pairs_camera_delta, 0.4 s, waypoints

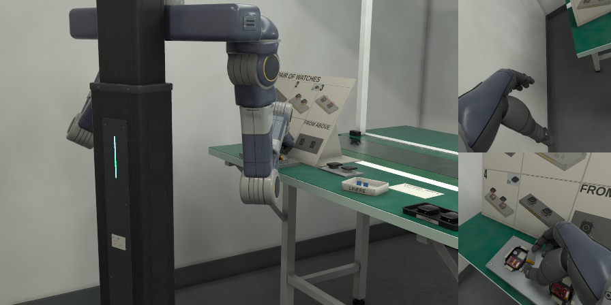R 124 -6 1878, -45 65 61, 71 -14 69, 17, tips 15 25 124, 15 69 126, 7 43 74, -10 40 66, -22 39 59. L -280 -149 2010, 0 98 20, -58 16 -79, 96, tips 15 12 123, 21 -106 124, 4 -106 125, -13 -107 122, -28 -104 102. Base. Camera 411, 0 -98 -21

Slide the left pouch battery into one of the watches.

R: position x=+0 y=+0 z=+0 grip=-10 thumb thumb_x=+0 thumb_y=+8 thumb_z=+0 index index_x=+1 index_y=-9 index_z=+0 middle middle_x=+0 middle_y=+0 middle_z=+0 ring ring_x=+0 ring_y=+0 ring_z=+0 little little_x=+0 little_y=+0 little_z=+0 | L: position x=+0 y=+0 z=+0 rotation rx=+0.1 ry=+0.0 rz=+0.0 | base forward=+0 left=+0 turn_left=+0.0
